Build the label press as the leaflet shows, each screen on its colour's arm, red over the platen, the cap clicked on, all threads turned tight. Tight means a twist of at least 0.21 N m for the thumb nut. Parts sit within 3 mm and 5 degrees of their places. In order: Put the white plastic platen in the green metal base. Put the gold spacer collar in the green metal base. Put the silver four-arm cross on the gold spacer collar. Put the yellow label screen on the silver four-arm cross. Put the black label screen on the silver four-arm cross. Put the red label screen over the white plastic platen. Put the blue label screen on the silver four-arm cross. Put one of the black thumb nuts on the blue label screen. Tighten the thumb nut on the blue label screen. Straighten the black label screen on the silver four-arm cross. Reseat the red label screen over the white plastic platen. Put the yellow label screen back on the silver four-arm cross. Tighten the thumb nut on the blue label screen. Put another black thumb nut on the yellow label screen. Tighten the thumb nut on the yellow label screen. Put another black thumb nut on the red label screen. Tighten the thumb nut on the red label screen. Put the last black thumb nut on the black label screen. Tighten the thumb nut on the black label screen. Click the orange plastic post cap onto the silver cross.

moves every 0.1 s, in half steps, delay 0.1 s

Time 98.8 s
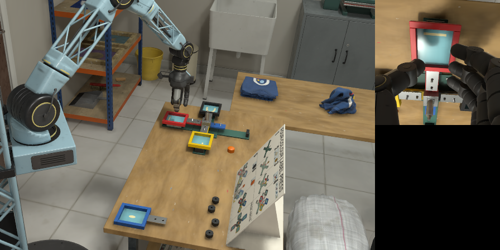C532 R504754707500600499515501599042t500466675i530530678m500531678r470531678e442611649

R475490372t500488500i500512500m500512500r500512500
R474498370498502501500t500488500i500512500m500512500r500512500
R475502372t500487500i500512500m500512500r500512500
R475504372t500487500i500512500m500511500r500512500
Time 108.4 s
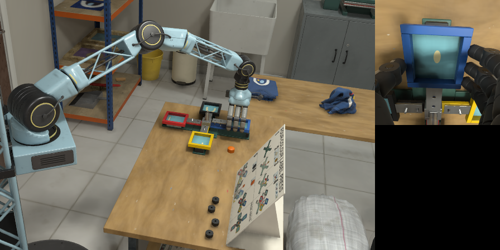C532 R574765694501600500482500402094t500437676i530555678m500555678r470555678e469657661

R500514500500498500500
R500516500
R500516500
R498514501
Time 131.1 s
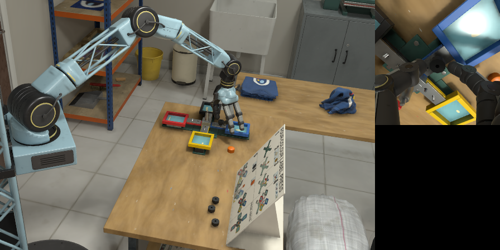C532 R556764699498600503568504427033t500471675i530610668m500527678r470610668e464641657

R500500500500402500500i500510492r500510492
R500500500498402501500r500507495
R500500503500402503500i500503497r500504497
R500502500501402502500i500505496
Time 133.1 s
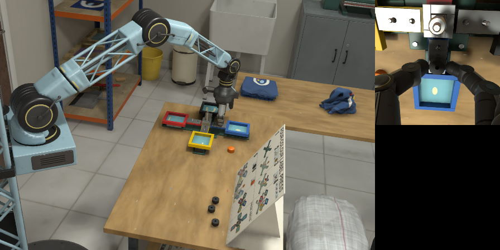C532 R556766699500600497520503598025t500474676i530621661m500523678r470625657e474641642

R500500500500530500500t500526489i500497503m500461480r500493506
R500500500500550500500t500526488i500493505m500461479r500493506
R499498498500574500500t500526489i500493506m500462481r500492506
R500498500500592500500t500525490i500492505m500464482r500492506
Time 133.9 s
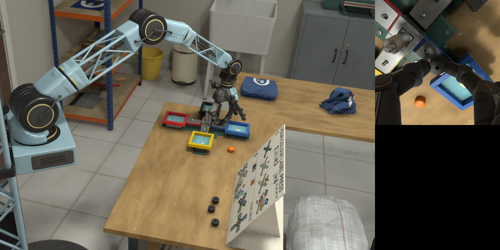C532 R556766699497600499590504544020t500477675i530607670m500520677r470609669e471642648

R499498498500598500500r500494503
R500498500500598500500t500520492i500496502m500469486
R500498500500598500500i500495502m500470486r500495502
R499498498499598498500t500519492m500471487r500495502
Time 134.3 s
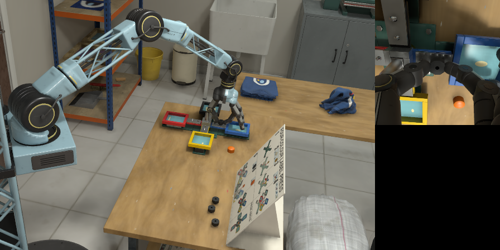C532 R556766699496600501597504474020t500477675i530599674m500520677r470601673e468642653

R499498498499598498500r500495502
R499498498500598500500t500518493
R499498498502596499500m500472487e475504532
R499498498500596500500
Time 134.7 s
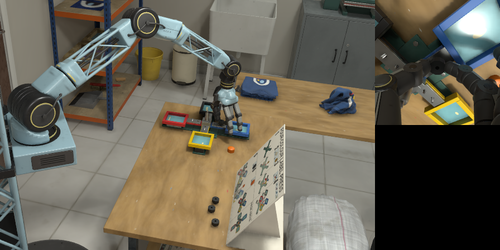C532 R556766699498600503556504417020t500477675i530595676m500520677r470596676e463642658

R498498501500594500500
R500500500500594500500
R499498498500592500500
R498498501499564498500m500473488
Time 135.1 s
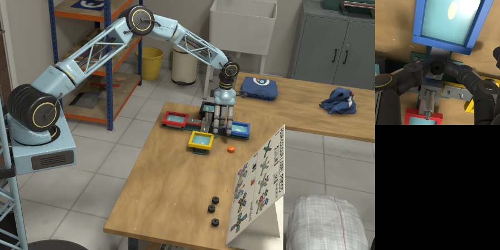C532 R556766699500600504490504401020t500477675i530595676m500520677r470595676e458644664

hold
R500498500500504500500
hold
Rt500515494m500477490
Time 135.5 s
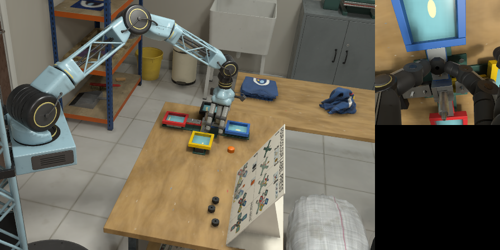C532 R556766699501600503462503408020t500477675i530595676m500520677r470595676e456645667

R500498497500498500500t500506498m500490497
R500498497500496500500t500499500m500500501
R500498497502492499500m500501500
R500500500502488499500
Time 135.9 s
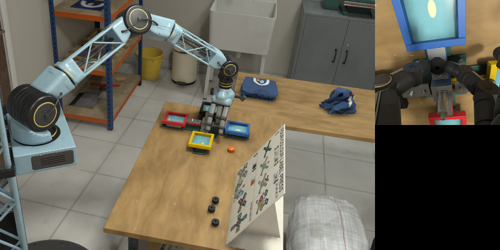C532 R556766699501600503463503407022t500476675i530595676m500521678r470595676e456645667

R500500500500480500500t500500499m500500499
R500500500498468501500t500498499m500501499
R500498500500444500500t500497500m500503500
R500496500500420500500t500497500m500502499
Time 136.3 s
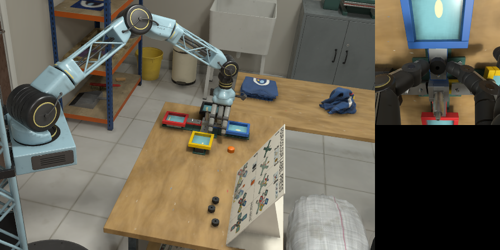C532 R556766699501600503478503403026t500474675i530595676m500523678r470595676e457644665

R502494499500408500500
R500494500500406500500i500511494m500502500r500511494
R500494500501406502500t500499501i500517491m500502501r500517491
R500496500500406503500i500517490r500517490
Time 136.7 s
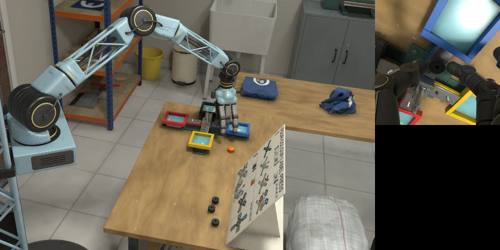C532 R556765699499600503539503408031t500472675i530597675m500525677r470597675e461642660

R503500500498404501500i500515490r500515490e519502479
R501500502500402500500i500513491r500513490
R498500501500402500500i500510493r500510492
R502500499500402500500i500506495r500506495
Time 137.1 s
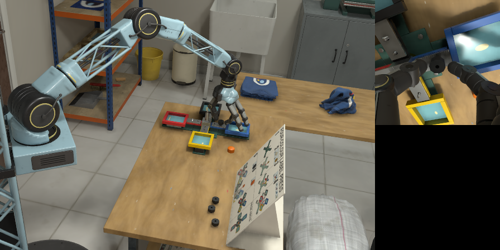C532 R556764699497600501589503455033t500471676i530618662m500527678r470618662e466641655

R500500500501402502500i500503497r500503497
R498500501500402503500
R500502500500402500500i500504496r500501499
R500504503500404500500
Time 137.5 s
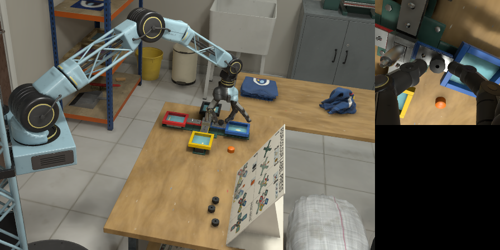C532 R556764699496600499597504525033t500471676i530621660m500527678r470624657e470641649

R500506500500404500500
R500504500500428500500
R499502498500466500500
hold
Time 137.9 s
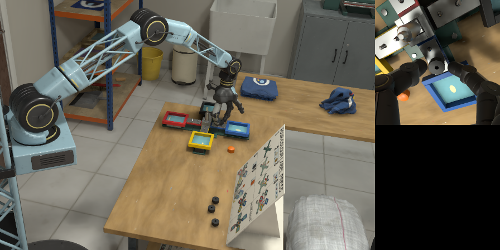C532 R556766699498600497562503579033t500471676i530621660m500527678r470625657e473641645

hold
R500500500500494500500i500503497
R500500500500460500500t500504500m500497500
R500500500498424501500t500505500m500496500
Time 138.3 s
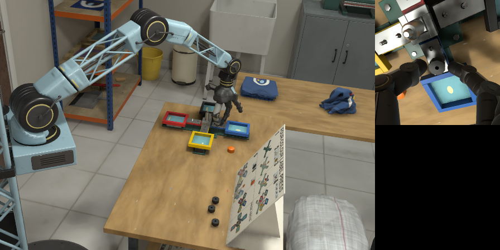C532 R556766699498600497557503582033t500471676i530621660m500527678r470624657e473641645

R502500499498428501500t500505500m500496500
Rt500504500m500496500
R501500502500496500500t500503499m500497499r500500501
R500500503502510499500t500513495i500501499m500481493r500497503
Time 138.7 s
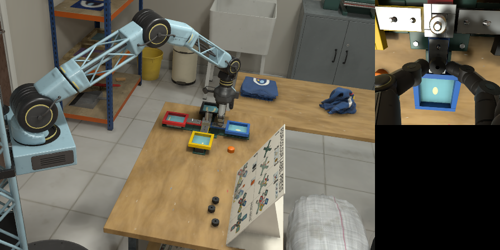C532 R556766699499600496519504598026t500475676i530620661m500523678r470624657e475641642

R500500500502518499500t500522491i500498502m500467485r500493506
R500498500500530500500t500525489i500494505m500465483r500493506
R500498500500550500500i500493505r500492506
R500498500500576500500t500523491i500492506m500468485r500492506
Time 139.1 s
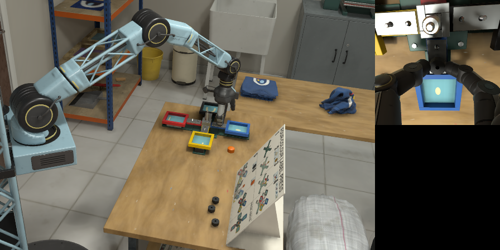C532 R556766699499600496531504595020t500477675i530618663m500520677r470619661e474641643

R500498500500592500500t500521491i500494504m500470486r500492506e484504527
R502498499500598500500t500520492i500494504m500470487r500492505
R502498499500598500500m500471487r500492505
R500498497500598500500i500496503m500472488r500492505
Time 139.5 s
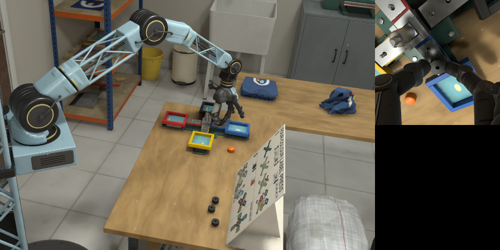C532 R556766699497600498581504559020t500477675i530609670m500520677r470610668e472642648

R500498497500598500500t500519493r500492505
R500498497500598500500i500498501m500473488r500492504
R500498500500598500500i500502499r500495502
R500498500499598498500t500518493m500474489r500497501
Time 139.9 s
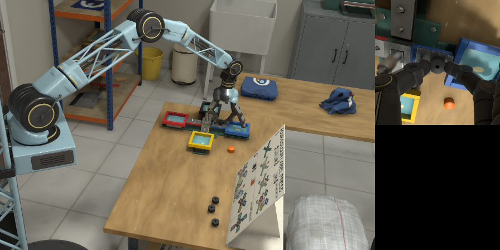C532 R556766699496600500600504492020t500477675i530605672m500520677r470600674e469642652

R500498500499598498500i500500499m500475489r500496501
R501500502502598499500t500517494i500499500m500476490
R502500499502598499500i500498501r500498501
R502498499500596500500t500516494i500495503m500477490
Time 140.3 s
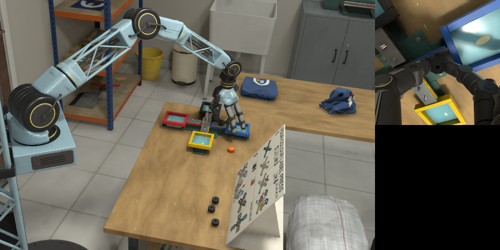C532 R556766699497600503570504428020t500477675i530605672m500520677r470595676e464642657

R502500499500596500500m500477491e473508533
R500498500499594498500t500515494i500496502m500478491
R500502500499594498500t500518493m500475490
R500496500500592500500t500517493i500498500m500476490
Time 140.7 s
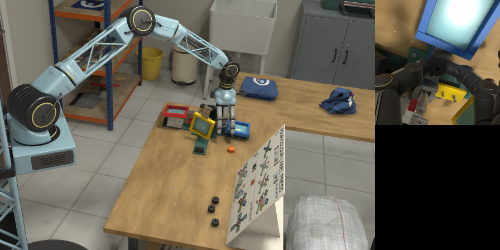C532 R556766699499600504507504400020t500477675i530601674m500520677r470595676e459643663

R502496499502564499500i500498501
Rt500516494i500497501
R502496499500504500500i500496502m500477491
hold
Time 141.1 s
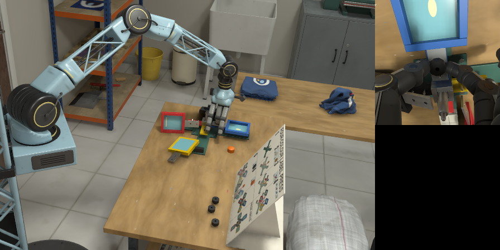C532 R556766699501600504462504408020t500477675i530598675m500520677r470595676e456645667

hold
hold
hold
hold
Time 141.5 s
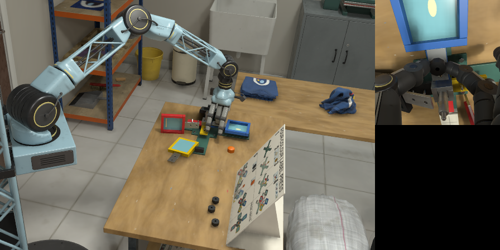C532 R556766699501600503462503408020t500477675i530595676m500520677r470595676e456645667

Rt500515494m500478491
Rt500508497m500487496
R502496499500496500500t500501500m500499500
R502496499500492500500t500499500m500501500
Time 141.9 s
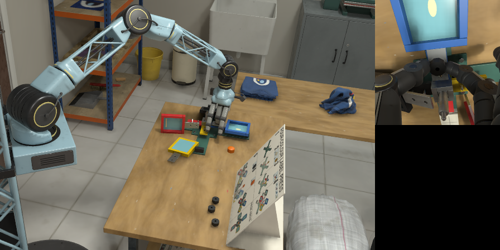C532 R556766699501600503462503408020t500477675i530595676m500521677r470595676e456645667

R500498497502490499500
R500498497502484499500t500499499m500500499
R499498498500472500500
R500498500498452501500t500497500m500503500
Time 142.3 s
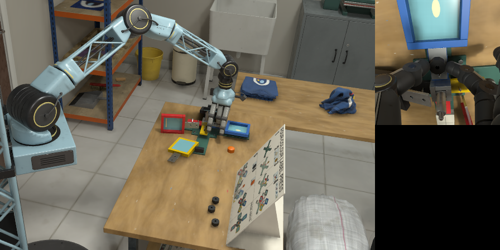C532 R556766699501600504469504405025t500475676i530595676m500523677r470595676e456644666

R500496500500430500500t500496500m500504500
R502494499500412500500
R502494499500406500500i500504498m500501500r500504498
R501496502500406500500i500516491r500516492
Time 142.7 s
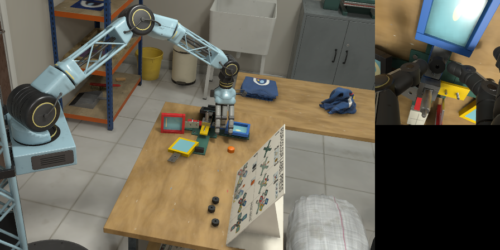C532 R556765698500600503516503401031t500472676i530595676m500526677r470595676e460642662

R501498502501406502500i500519489m500501500r500517491
R502498499500404503500i500518488m500501501r500516490
R502500499498402501500i500515489r500513490
R500500503500402500500i500511492r500512490
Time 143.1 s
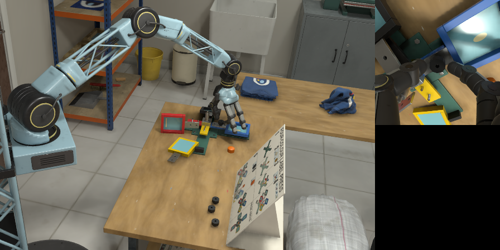C532 R556764699497600502575504434033t500471676i530613666m500527677r470611668e465641656

R498500501500402500500i500507494r500509493e516500481
R500502500501402502500
R500502500501404502500i500502498r500502498
R500502500500404500500i500505496
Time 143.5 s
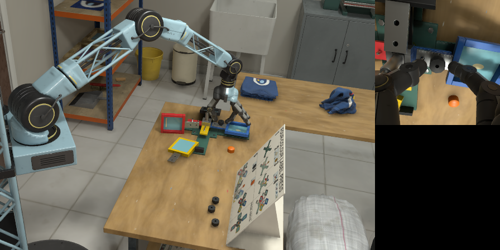C532 R556765699496600500600504500034t500471676i530621660m500527678r470624657e468641651

R500502500500430500500
Ri500503497r500501499
R500500500500494500500
hold
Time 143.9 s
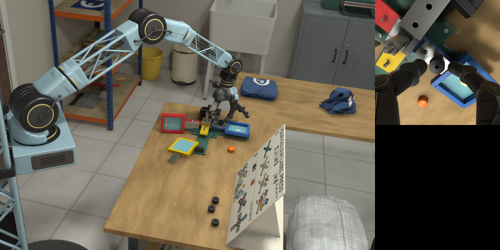C532 R556765699497600498588504547034t500471676i530625657m500527678r470624657e471641648

hold
hold
R502502499500462500500m500499500
R500504500500422500500t500504500m500496500
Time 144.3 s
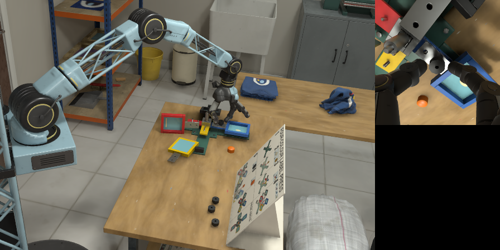C532 R556765699497600498588504548034t500471676i530625657m500527678r470625657e471641648

R500504500500426500500m500495500
R500502500500464500500t500504500m500495500
R500500500500496500500t500504500m500496500
R500500500500510500500t500502499i500499501m500496498
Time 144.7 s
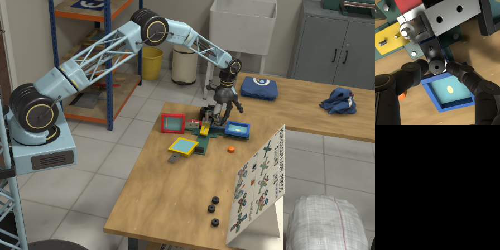C532 R556766699498600497560503580026t500474676i530625657m500523678r470625657e473641645

R500500500500518500500t500510497i500494505m500484494r500495504
R500500500500528500500t500516494i500493506m500475489r500493506
R500498500500550500500t500517494i500492506m500474489r500492506
R500498497500576500500t500518493i500492506m500474488r500492506
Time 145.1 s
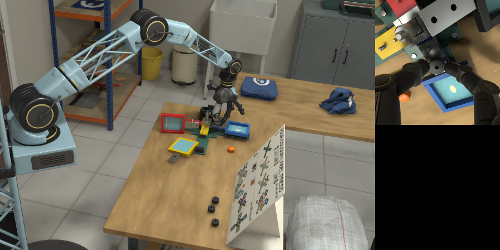C532 R556766699498600497569504572022t500475675i530620660m500520677r470621660e472642646

R500498497500592500500t500519492i500492506m500472487r500492506
R499500498500598500500t500520492i500492505m500470486r500492505
R500498500500598500500t500521492i500492505r500492505
R500498500500598500500t500520492i500492505r500492505
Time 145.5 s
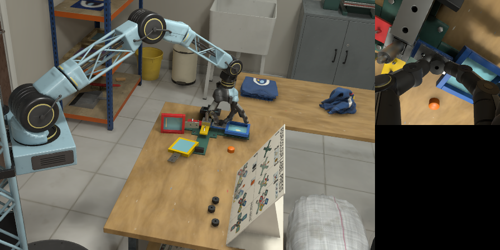C532 R556766699496600499598504519020t500476675i530611667m500520677r470611667e470642650

R500498500500598500500i500492505r500492504e478502529
R499498498500598500500i500492505m500471487r500492504
R500498500500598497500t500519493i500492504r500493504
R500498500500598497500
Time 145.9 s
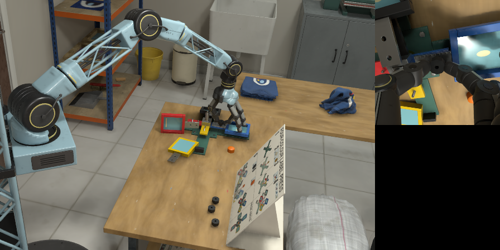C532 R556766698496600502586504450020t500477675i530601673m500520677r470601672e466642655

R499498498500598500500t500518493m500472487r500496503
R500498500500596500500i500498501r500496502
R500498500500594500500t500517493m500473488
R500498500499594498500
